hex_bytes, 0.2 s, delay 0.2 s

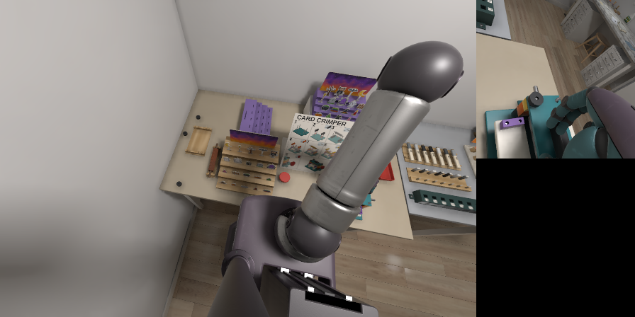R 509 737 231, 1 100 0, 63 0 -78, 31, tips 15 24 124, 24 70 125, 6 69 125, -10 40 66, -21 39 60. Base. Camera 880, 0 90 43, 100 0 0

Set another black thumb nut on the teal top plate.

7376087A37FC804625AE4800800800800800800800800800800800800800800800800800800
